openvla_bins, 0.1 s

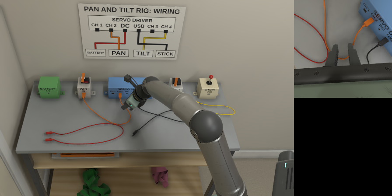R -99 32 1392, -52 37 77, 46 -64 62, 22. Camera 1154, 7 -67 -74

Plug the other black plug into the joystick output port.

131 133 124 128 115 109 50
